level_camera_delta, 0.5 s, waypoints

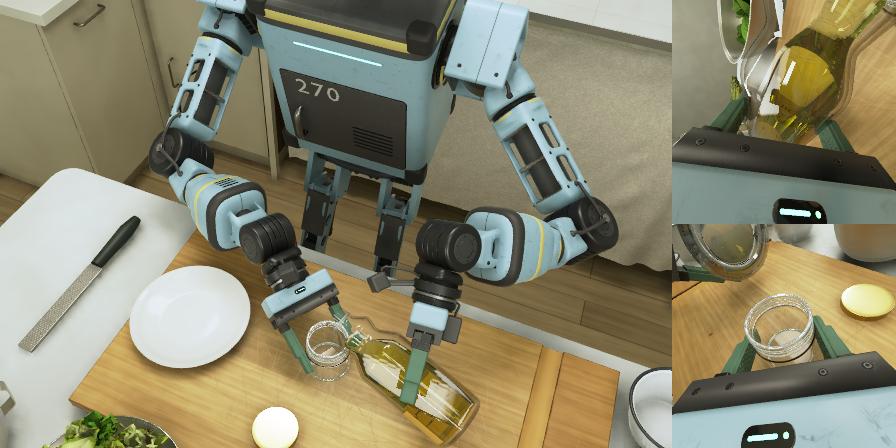R -2 888 488, 49 44 -75, -84 0 -55, 71. L 114 828 401, -25 60 -76, 19 80 57, 84. Camera 1910, 1 76 65, 100 -1 0

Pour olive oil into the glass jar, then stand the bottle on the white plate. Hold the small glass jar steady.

R500500501500500500490 L501505496493500491490
